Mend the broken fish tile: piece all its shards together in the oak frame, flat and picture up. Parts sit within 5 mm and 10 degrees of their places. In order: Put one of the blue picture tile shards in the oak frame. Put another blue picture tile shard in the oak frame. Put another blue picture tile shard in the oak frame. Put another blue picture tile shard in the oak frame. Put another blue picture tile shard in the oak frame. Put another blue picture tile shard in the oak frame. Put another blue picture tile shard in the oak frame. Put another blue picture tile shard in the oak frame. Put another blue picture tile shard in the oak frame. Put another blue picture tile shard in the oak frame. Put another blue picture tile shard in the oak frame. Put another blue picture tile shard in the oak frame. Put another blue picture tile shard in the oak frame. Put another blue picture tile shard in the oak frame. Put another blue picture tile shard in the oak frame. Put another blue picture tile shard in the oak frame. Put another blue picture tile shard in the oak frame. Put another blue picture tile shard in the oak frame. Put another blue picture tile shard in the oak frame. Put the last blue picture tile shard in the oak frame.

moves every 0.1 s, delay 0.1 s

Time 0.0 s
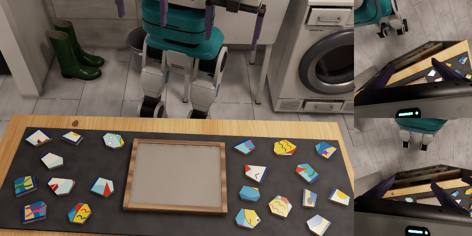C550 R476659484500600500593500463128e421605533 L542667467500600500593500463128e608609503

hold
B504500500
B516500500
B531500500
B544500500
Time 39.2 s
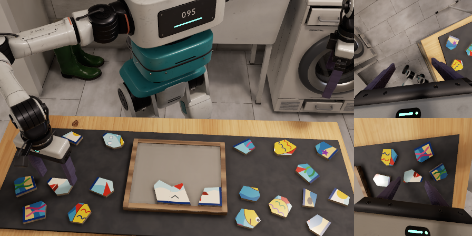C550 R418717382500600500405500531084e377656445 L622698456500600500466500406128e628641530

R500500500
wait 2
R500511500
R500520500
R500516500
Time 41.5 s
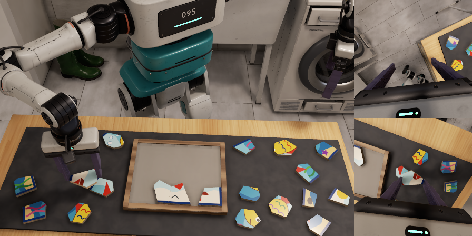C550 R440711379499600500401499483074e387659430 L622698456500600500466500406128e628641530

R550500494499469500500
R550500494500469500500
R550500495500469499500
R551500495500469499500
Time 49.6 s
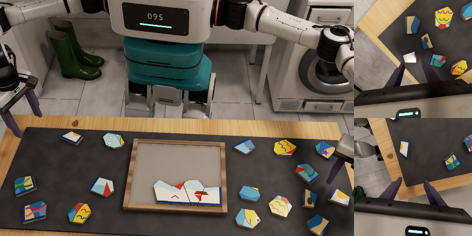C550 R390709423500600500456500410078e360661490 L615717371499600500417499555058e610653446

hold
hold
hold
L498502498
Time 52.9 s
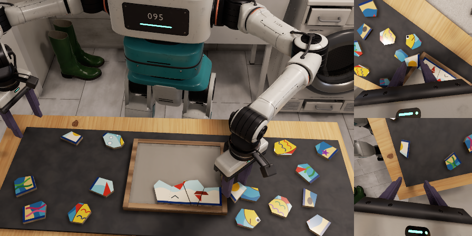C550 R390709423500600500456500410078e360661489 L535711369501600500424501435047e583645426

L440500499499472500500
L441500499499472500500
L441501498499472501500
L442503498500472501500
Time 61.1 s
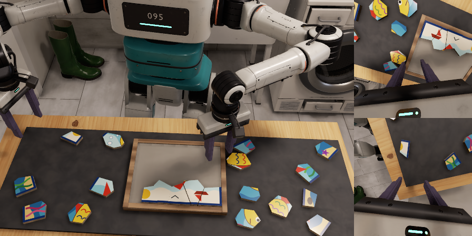C550 R390709423500600500456500410078e360661490 L528711396501600501408501462053e593643432

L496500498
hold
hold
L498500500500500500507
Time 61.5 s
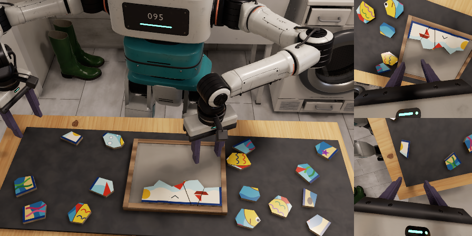C550 R390709423500600500456500410078e360661490 L522711394500600500406500465056e588642430

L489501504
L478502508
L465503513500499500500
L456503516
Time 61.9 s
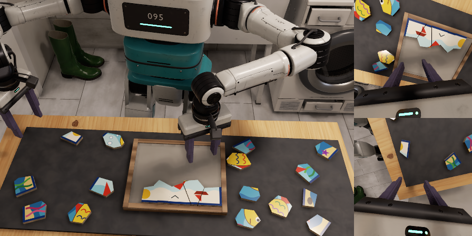C550 R390709423500600500456500410078e360661490 L517711396500600500406500465063e585642428

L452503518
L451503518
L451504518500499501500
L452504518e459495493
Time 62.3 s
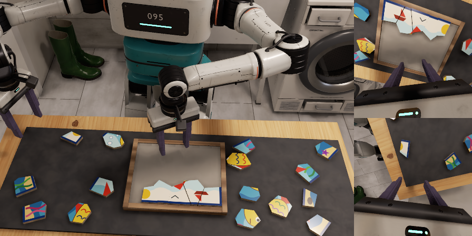C550 R390709423500600500456500410078e360661489 L497713404501600500407500464063e569641422

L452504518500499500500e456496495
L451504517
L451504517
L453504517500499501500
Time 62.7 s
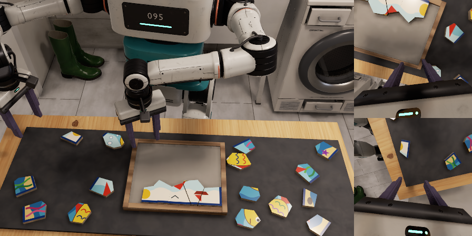C550 R390709423500600500456500410078e360661490 L475715412501600500407501462063e549640420

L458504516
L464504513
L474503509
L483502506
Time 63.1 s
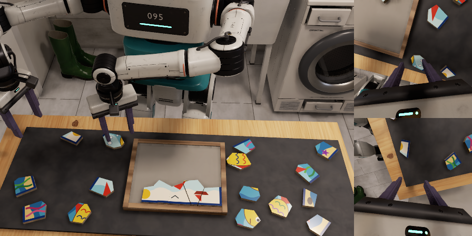C550 R390709423500600500456500410078e360661490 L456717419501600500408501462063e530642422

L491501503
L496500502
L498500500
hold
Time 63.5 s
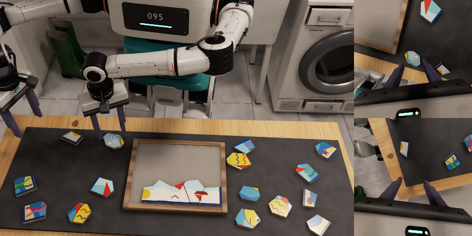C550 R390709423500600500456500410078e360661490 L451717421500600500408500462063e526643423

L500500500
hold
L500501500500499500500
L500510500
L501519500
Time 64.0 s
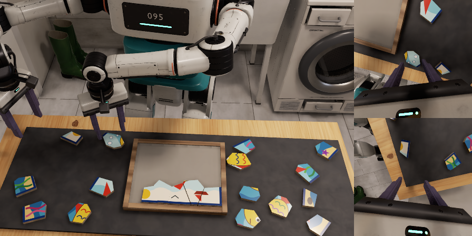C550 R390709423500600500456500410078e360661490 L451717421500600500408500461063e526643423

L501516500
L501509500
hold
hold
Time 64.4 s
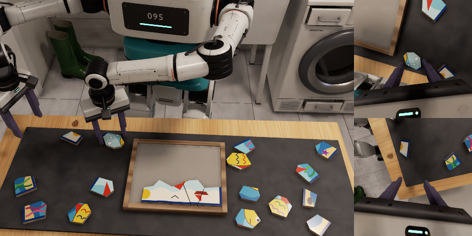C550 R390709423500600500456500410078e360661490 L451724421500600500408500461063e525646423

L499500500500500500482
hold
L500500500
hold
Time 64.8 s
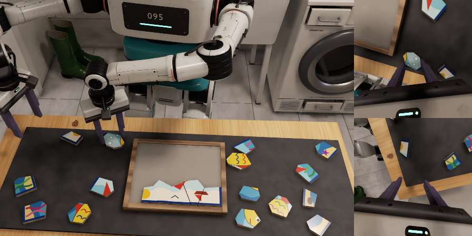C550 R390709423500600500456500410078e360661490 L451724421500600500408500461052e525646423

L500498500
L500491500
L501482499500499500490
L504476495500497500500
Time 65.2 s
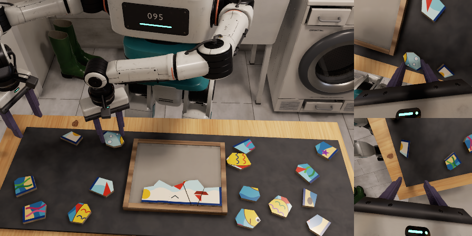C550 R390709423500600500456500410078e360661490 L451721421500600500408500461051e525645423

L508475489500495500500
L515481479500491500500
L521489471500486500500
L525495465500483500500
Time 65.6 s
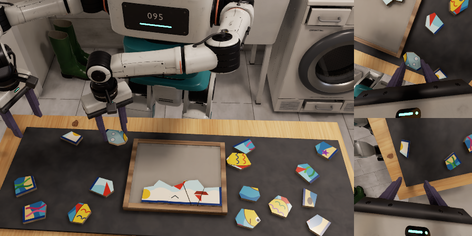C550 R390709423500600500456500410078e360661490 L456712414500600500413500451051e530640422

L528499462500482500500
L529501460500481499500
L528503461500482499500
L525505465499484500500
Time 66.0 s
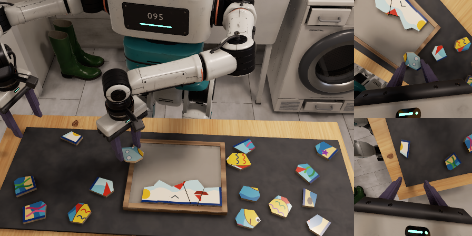C550 R390709423500600500456500410078e360661490 L468711397500600501431501428051e538641420

L521506470499486500500
L515506479499490500500
L510506487500494500500
L506504492500496500500
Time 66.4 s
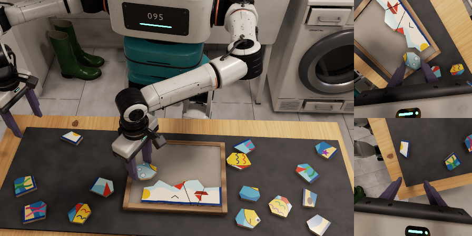C550 R390709423500600500456500410078e360661490 L476714385500600500445500416051e543643419

L503502496
hold
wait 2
L499504500
L498509500
